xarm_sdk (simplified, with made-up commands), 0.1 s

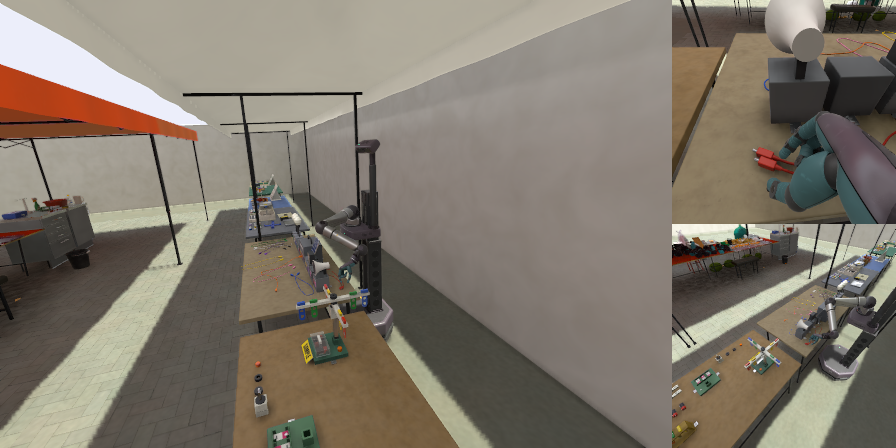R 309 514 40, 22 51 -83, 92 -40 0, 15, tips 15 25 124, 15 68 126, 7 43 74, -10 41 66, -21 39 59. Base. Camera 787 2082 882, -26 -93 -27, -96 29 -5
arm.set_servo_cartesian([308.7, 514.4, 40.0, 179.9, -33.8, 66.6])
arm.set_gripper_position(133)
arm.move_thumb(15.2, 25.4, 124.3)
arm.move_index(14.9, 67.9, 125.8)
arm.move_middle(6.5, 43.0, 73.7)
arm.move_ring(-9.8, 40.5, 65.8)
arm.move_little(-21.1, 39.5, 59.2)
base.move(0.0, 0.0, 0.0)

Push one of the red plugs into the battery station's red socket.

arm.set_servo_cartesian([315.4, 523.3, 30.1, 180.0, -34.4, 70.1])
arm.set_gripper_position(136)
arm.move_thumb(15.4, 25.5, 124.3)
arm.move_index(14.7, 68.3, 125.7)
arm.move_middle(6.4, 43.2, 74.0)
arm.move_ring(-9.8, 40.5, 65.4)
arm.move_little(-20.8, 39.5, 59.2)
base.move(-0.1, 0.0, 0.0)
